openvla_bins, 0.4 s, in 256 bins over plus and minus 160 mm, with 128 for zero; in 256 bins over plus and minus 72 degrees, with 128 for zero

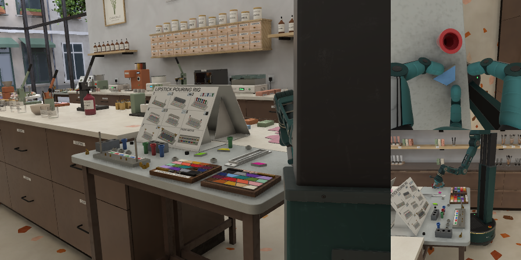R 377 119 1185, 46 89 4, 18 -5 -98, 42, tips 0 -30 137, 25 15 137, -25 14 136. Base. Camera 362, -5 -98 -18

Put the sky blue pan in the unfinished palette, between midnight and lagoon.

128 132 129 128 128 128 53 128 133 128 124 125 128 131 126 129 128 128 128
